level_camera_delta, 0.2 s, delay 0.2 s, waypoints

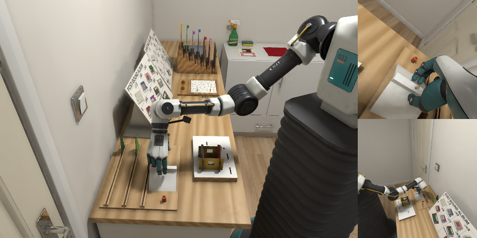R -59 739 733, -1 100 0, -5 0 -100, 28, tips 15 26 124, 24 68 125, 6 69 125, -10 40 66, -21 39 59. Base. Camera 810, 0 57 82, 100 0 0

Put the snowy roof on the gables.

R501499500501499499490t500506500i500493500m500494500r500500499l500500500 B500499500
